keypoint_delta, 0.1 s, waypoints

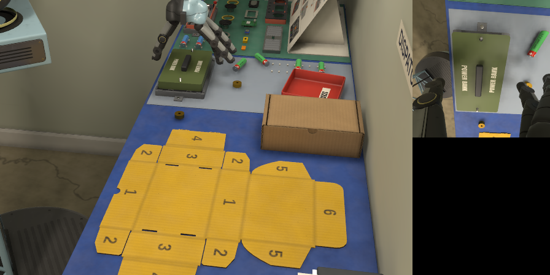R -54 713 1455, 0 100 0, 99 0 -15, 152, tips 0 -92 176, 30 124 157, 0 91 178, -30 125 157. Base. Camera 1610, 0 57 82, 100 0 0

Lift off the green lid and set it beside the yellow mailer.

R499519500500500497500501502t500501501i500500500m500500500r500500500 B501500500
